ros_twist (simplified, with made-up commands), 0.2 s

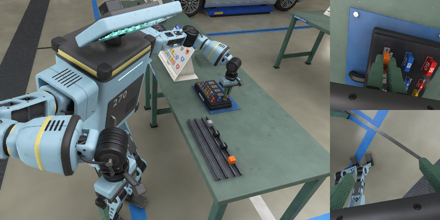R 372 -425 332, 0 0 -100, 0 -100 0, 110. L 424 576 87, 0 1 -100, -72 -70 -1, 8. Base. Camera 633 -694 952, -34 69 -64, 88 47 4

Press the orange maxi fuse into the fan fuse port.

right_twist: {linear: {x: 0.000, y: 0.000, z: 0.000}, angular: {x: 0.00, y: 0.00, z: 0.00}}
right_gripper: {position: 0.110}
left_twist: {linear: {x: 0.004, y: -0.005, z: -0.020}, angular: {x: 0.00, y: 0.00, z: 0.00}}
left_gripper: {position: 0.000}
cmd_vel: {linear: {x: 0.000, y: 0.000}, angular: {z: 0.00}}
